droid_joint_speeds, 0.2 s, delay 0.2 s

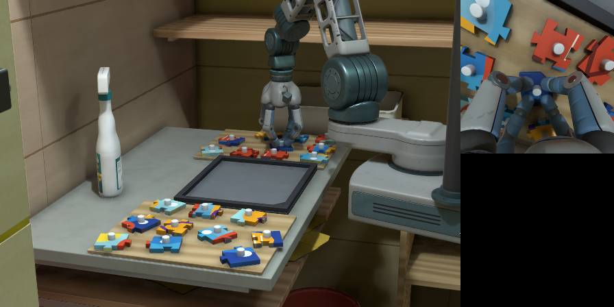R joints -4 36 19 120 0 41 -25, 511 -165 37, 0 0 -100, 99 -11 0, 24, tips 0 -21 157, 21 0 157, 0 21 157, -21 0 157. Torso joints 550. Base. Camera -466 1528 614, 53 -79 -30, -83 -55 -2

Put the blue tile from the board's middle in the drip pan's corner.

[0.02, 0.01, -0.01, 0.01, -0.04, -0.01, 0.00, 0.93, 0.000, 0.011, 0.000, -0.008, 0.000, 0.000, 0.000, -0.010, 0.000, 0.007, 0.000, 0.000, 0.000, 0.000, 0.000, 0.00]
